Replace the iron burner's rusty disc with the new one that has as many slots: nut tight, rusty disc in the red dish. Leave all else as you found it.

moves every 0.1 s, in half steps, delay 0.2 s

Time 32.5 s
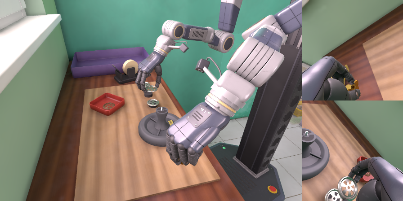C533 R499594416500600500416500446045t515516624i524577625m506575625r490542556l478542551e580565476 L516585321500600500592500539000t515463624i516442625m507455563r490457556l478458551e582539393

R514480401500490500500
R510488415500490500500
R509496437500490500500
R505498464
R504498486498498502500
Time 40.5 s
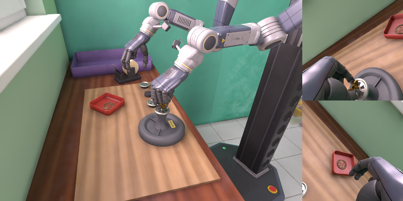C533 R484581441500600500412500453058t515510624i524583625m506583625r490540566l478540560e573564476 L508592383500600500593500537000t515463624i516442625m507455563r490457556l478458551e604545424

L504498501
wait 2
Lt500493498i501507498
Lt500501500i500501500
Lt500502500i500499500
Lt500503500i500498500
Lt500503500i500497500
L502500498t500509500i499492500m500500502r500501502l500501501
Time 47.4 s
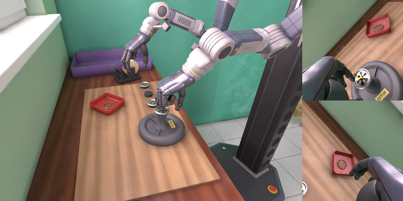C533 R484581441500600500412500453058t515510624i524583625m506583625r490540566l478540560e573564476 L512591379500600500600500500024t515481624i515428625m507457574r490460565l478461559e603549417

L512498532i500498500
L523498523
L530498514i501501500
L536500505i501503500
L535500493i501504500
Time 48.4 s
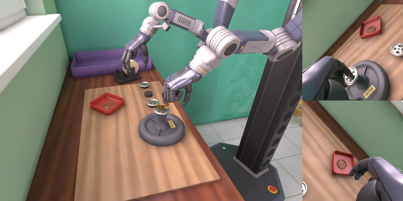C533 R485581441500600500412500453058t515510624i524583625m506583625r490540566l478540560e573564476 L520591384500600500600500499025t515481624i516426625m507457574r490460565l478461559e612553418

L494498487i499500500e482490501
L497500495i499498501
Li499497501
Li499496501
Li499496500
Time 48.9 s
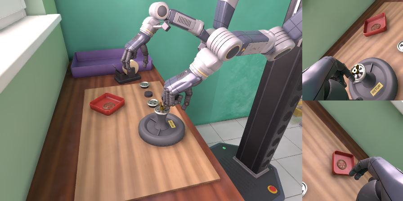C533 R485581441500600500412500453058t515510624i524583625m506583625r490540566l478540560e573564476 L518591379500600500600500499023t515481624i516429625m507457574r490460565l478461559e609552418

L498500498i499496500
L495500495
L491500495i499496500
L489500494
L492500497
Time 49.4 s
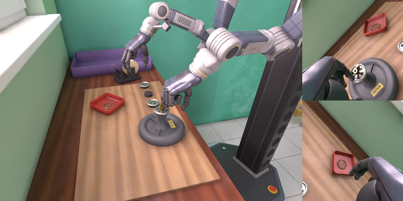C533 R485581441500600500412500453058t515510624i524583625m506583625r490540566l478540560e573564476 L518591379500600500600500499024t515481624i515427625m507457574r490460565l478461559e607551417

L496500497i499495500
hold
Li499494501
hold
Li500494500
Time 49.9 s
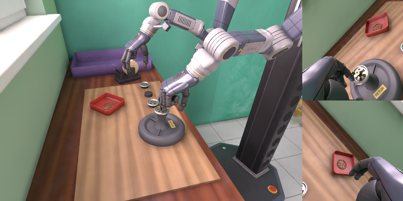C533 R485581441500600500412500453058t515510624i524583625m506583625r490540566l478540560e573564476 L516591378500600500600500500024t515481624i515427625m507457574r490460565l478461559e606551417

hold
L498500502
L490498503
L483498504
L485500508i499494501
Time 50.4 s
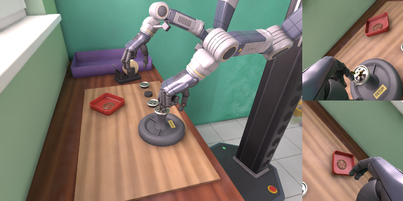C533 R485581441500600500412500453058t515510624i524583625m506583625r490540566l478540560e573564476 L516591378500600500600500500024t515481624i515426625m507457574r490460565l478461559e605550417

L489500508
hold
Li501500500
hold
Li502503500
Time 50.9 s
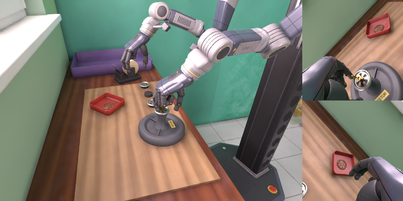C533 R484582441500600500412500453058t515510624i524583625m506583625r490540566l478540560e573564476 L512591379500600500600500500027t515481624i514420626m507457574r490460565l478461559e603549417

L501498504i502504500
L496498512i502506500
L493498517i501506499
L495498518i501507499
L499498510i500505499
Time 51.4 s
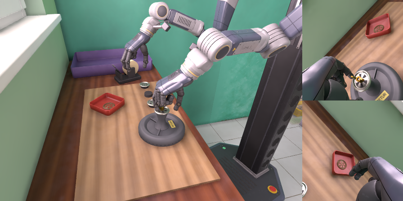C533 R484581441500600500412500453058t515510624i524583625m506583625r490540566l478540560e573564476 L512591380500600500600500500027t515481624i515421626m507457574r490460565l478461559e603549418

Li500501500
Li499499500
hold
hold
L505498507
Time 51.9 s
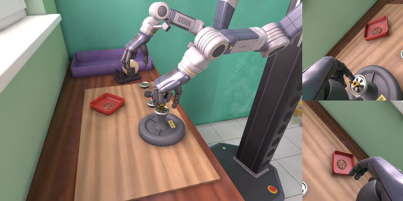C533 R485581441500600500412500453058t515510624i524583625m506583625r490540566l478540560e573564476 L511591382500600500600500500024t515481624i515426625m507457574r490460565l478461559e603549418

L506498515
L506500515
L507500511
L505498505
L504498503
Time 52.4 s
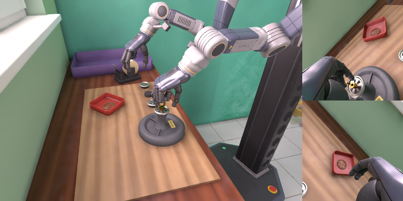C533 R485581441500600500412500453058t515510624i524583625m506583625r490540566l478540560e573564476 L511591385500600500600500500024t515481624i515426625m507457574r490460565l478461559e605549419

hold
hold
L509500505
L515498508
L517498507
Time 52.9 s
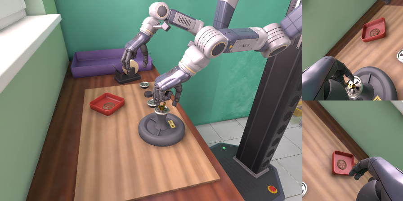C533 R484581441500600500412500453058t515510624i524583625m506583625r490540566l478540560e573564476 L512591386500600500600500500024t515481624i515426625m507457574r490460565l478461559e606550419

L516500504
hold
hold
hold
L510498499e501498506
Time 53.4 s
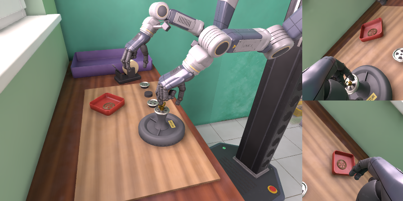C533 R485581441500600500412500453058t515510624i524583625m506583625r490540566l478540560e573564476 L514591387500600500600500500024t515481624i515426625m507457574r490460565l478461559e609551419

L518498499
L520498499
L517498494
Li500502500
hold
Li500505500
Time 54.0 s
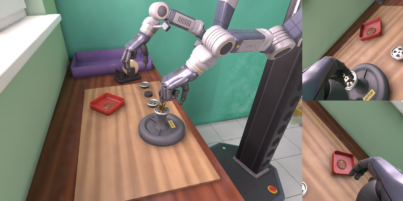C533 R484581441500600500412500453058t515510624i524583625m506583625r490540566l478540560e573564476 L518591387500600500600500499027t515481624i515422625m507457574r490460565l478461559e611552420

Li500506500
L506500499500498500500i500507500
L514496504500490500500
L523494505500480500500i500508499
L530496490500472500500i501509499
L529496470500466500500i500505499
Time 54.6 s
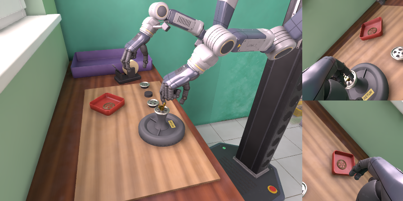C533 R484582441500600500412500453058t515510624i524583625m506583625r490540566l478540560e573564476 L519591388500600500600500506025t515481624i515425626m507457574r490460565l478461559e614553421

L514498462500464500500i500498500
L494500461500464500500i500496500
L475502474500464498500
L462502495500464498500e456462526
L458500510500464500500
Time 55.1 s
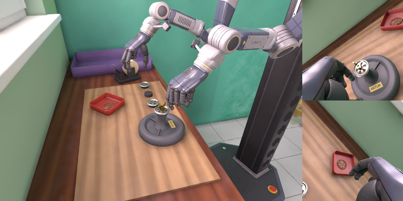C533 R485581441500600500412500453058t515510624i524583625m506583625r490540566l478540560e573564476 L520591379500600500592500539024t515481624i515426625m507457574r490460565l478461559e613550424

L460500514498466502500
L462500515498470502500
L468500512500472500500
L481500507500458500500
L496500501500438500500
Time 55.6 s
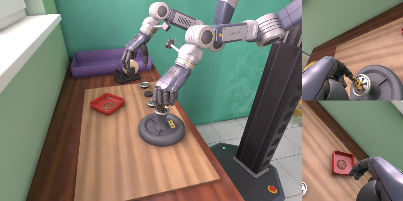C533 R485581441500600500412500453058t515510624i524583625m506583625r490540566l478540560e573564476 L509591383500600500577500564025t515481624i515426625m507457574r490460565l478461559e603541428

L502498500500430502500
L504498499500428502500
L504498499500428500500
L503496496500434500500
L503496496500458500500
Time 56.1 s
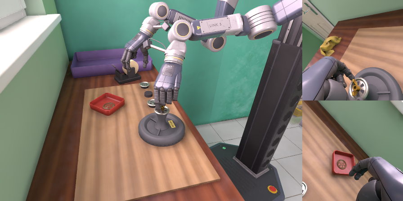C533 R485581441500600500412500453058t515510624i524583625m506583625r490540566l478540560e573564476 L508591383500600500525500597025t515481624i515426625m507457574r490460565l478461559e593534426

L502498498e483484493
hold
hold
hold
hold
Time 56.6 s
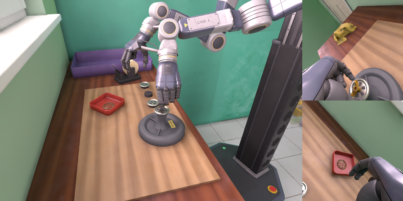C533 R485581441500600500412500453058t515510624i524583625m506583625r490540566l478540560e573564476 L508591383500600500506500600025t515481624i515426625m507457574r490460565l478461559e588531424

L502502498t500495500i500504500
hold
L504502499t500495500
L504504501t500496500i500503500
Lt500496500i500503500
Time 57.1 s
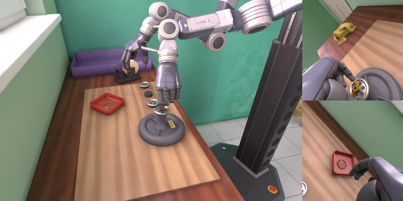C533 R484581441500600500412500453058t515510624i524583625m506583625r490540566l478540560e573564476 L508592383500600500507500600018t515476624i516429625m507457574r490460565l478461559e588531424

L502502498t500496500i500503500
Lt500496500i500503500
Lt500496500i500503500
Lt500496500i500503500
Lt500496500i500503500
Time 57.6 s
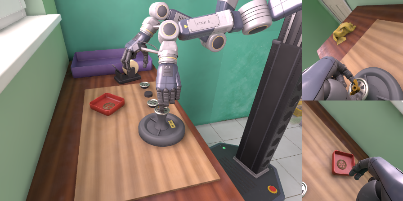C533 R485581441500600500412500453058t515510624i524583625m506583625r490540566l478540560e573564476 L508592383500600500507500600010t515471624i516433625m507457574r490460565l478461559e588531424

Lt500496500i500504500
Lt500496500
Lt500495500i500504500
Lt500495500i500504500
Lt500500499i500504500
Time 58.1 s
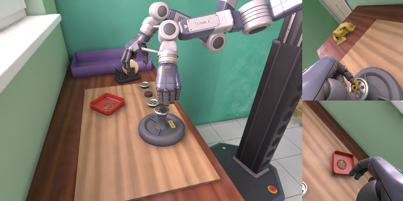C533 R485581441500600500412500453058t515510624i524583625m506583625r490540566l478540560e573564476 L508592383500600500507500600004t515466625i516438625m507457574r490460565l478461559e588531424

Lt500494498i500504499
Lt501483494i502514495m500500498r500500498l501500498
Lt503472489i505523490m500500497r500500497
Lt503469486i505526487m500500497l501500497
Lm500500497r500500497
L502500498500504500500t503478491i504519492m500500497r500500497l501500497
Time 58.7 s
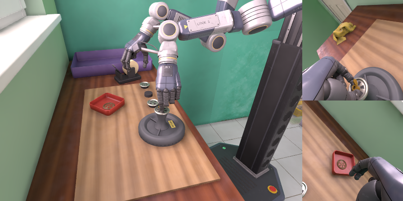C533 R484581441500600500412500453058t515510624i524583625m506583625r490540566l478540560e573564476 L508593383500600500507500600000t515463624i516441625m507457572r490460563l479461558e588531424

L502500498500526500500t502486495i502511496m500500497r500500497
L502500498500552502500t502483494i502514495m500500497r500500497l500500498
L500500500500566502500t501480492i502517493m500500497r500499497l500500498
L500500500500568500500t500477491i503520492m500500497l500499498e542524518
L500500500500568500500t499475490i503523490m500500497r499499498
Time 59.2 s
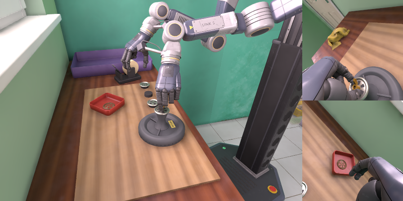C533 R485581441500600500412500453058t515510624i524583625m506583625r490540566l478540560e573564476 L509593383500600500531500595000t518464624i517441625m507456567r491460559l479461554e595537427

L498500500500568502500t499472488i504526488r499499499l500499499
L498498500500568502500t498471487i504527487m500499498l500499499
L498498500500570502500r500499499l500499499
L498498502502570502500r500498499
L497498504502568502500
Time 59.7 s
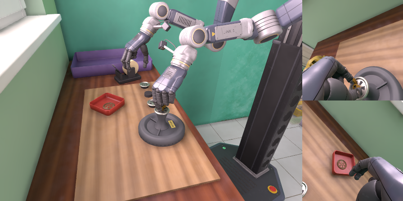C533 R485581441500600500412500453058t515510624i524583625m506583625r490540566l478540560e573564476 L509593382501600500580499560000t521463624i516441625m507456563r490459557l479459552e602542428

L497498504500570502500t493472487i505527487e490516468
L499498506500570502500
L499498506500570502500
L499498506502566502500t489472487i505528487l500499500
L501498508502544502500
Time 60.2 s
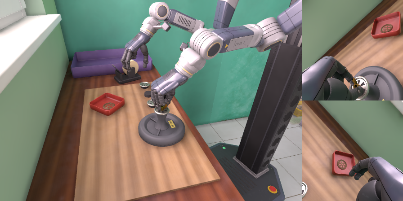C533 R485581441500600500412500453058t515510624i524583625m506583625r490540566l478540560e573564476 L509593382500600499600500502000t524462624i516441625m507455563r490457556l478459551e600546419

hold
Lt487472487i506528486
hold
L502498502500500500500t486473487i506529486
hold
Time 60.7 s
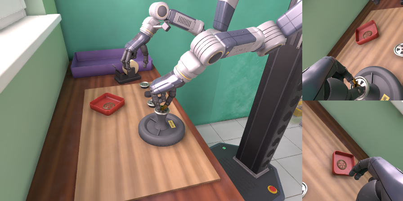C533 R485581441500600500412500453058t515510624i524583625m506583625r490540566l478540560e573564476 L508593382499600500598501479000t525461624i516441625m507455563r490457556l478458551e598547415

Lt485473486
hold
L502498500500500500500t484473486i506529485
hold
hold
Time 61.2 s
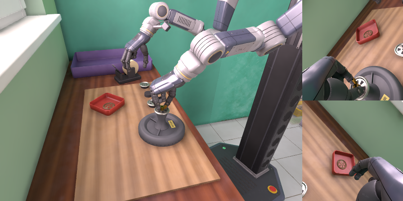C533 R485581441500600500412500453058t515510624i524583625m506583625r490540566l478540560e573564476 L508593382500600499598500481000t524462624i516441625m507455563r490457556l478458551e598547416

hold
Lt487473487i505529486
L502498502502500500500t494488496i503514495
L501498506502496500500t500501500i499500500
L501498508502490500500t500501500i500498500
L503496507502488500500t499502500i499497500
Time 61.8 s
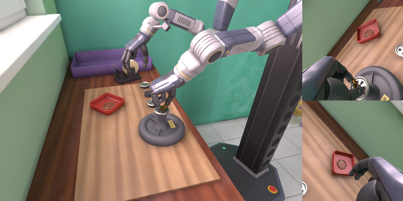C533 R485581441500600500412500453058t515510624i524583625m506583625r490540566l478540560e573564476 L508593382500600500599500484000t524463624i516441625m507455563r490457556l478458551e599547416

L503486507500492500500t499503500i500496500
L501476504t497511500i500491500m500501503r500502502l500501502
L501468504500496500500t494519500i500482500m500500504r500503504l500501503
L506462501502492500500t493524500i500472499m500502507r500502506l501502505
L519450495500482500500t494519500i500480499m500501507l500501503
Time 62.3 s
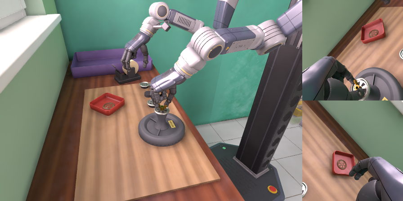C533 R485581441500600500412500453058t515510624i524583625m506583625r490540566l478540560e573564476 L508589383500600500600500491012t523471625i515432625m507456565r490458557l478459552e599546418

L534440489500474500500i500494500m499500506l500500503e510492528
L553438483500472500500i500503501r500500502l500500502e520496531
L566444479500470500500m500499502r500500502e527500526
L559458482500472500500t499500500i500502500m500500501r500500502l501500501
L542474488500476498500r500500502l501500501
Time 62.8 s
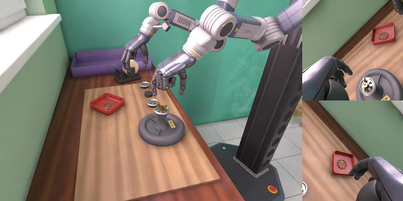C533 R485582441500600500412500453058t515510624i524583625m506583625r490540566l478540560e573564476 L516575380499600500599501511044t516494625i515412626m506456573r490460563l478460557e604545425

L521488493500486498500r500500502
Ll500501501
L502500498
hold
hold
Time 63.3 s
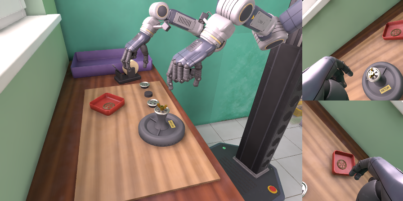C533 R484582441500600500412500453058t515510624i524583625m506583625r490540566l478540560e573564476 L523570378500600500597500525043t515493625i515413625m506456574r490460566l479460559e606545427

hold
hold
hold
hold
hold
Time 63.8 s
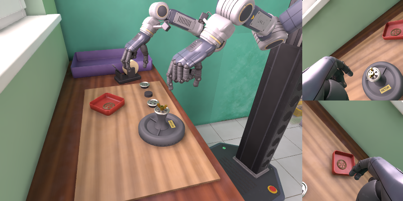C533 R485581441500600500412500453058t515510624i524583625m506583625r490540566l478540560e573564476 L523570378500600500597500525043t515493625i515413625m506456574r490460566l478461559e606545427

hold
hold
hold
hold
hold
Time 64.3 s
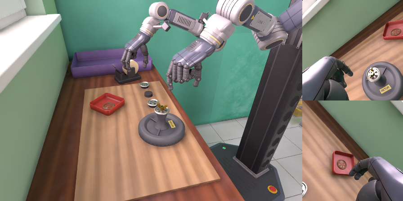C533 R485581441500600500412500453058t515510624i524583625m506583625r490540566l478540560e573564476 L523570378500600500597500525043t515493625i515413625m506456574r490460566l478461559e606545427

done
